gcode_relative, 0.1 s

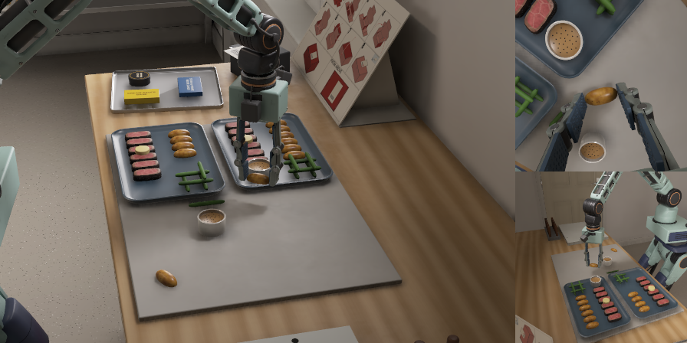R 532 231 85, 1 0 -100, 91 -42 0, 48. Base. Camera 410 -1186 894, 7 87 -50, 100 -8 0

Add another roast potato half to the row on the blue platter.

G91 G1 X-14.2 Y18.3 Z0.0 A0.0 B0.0 C3.6 S47.5
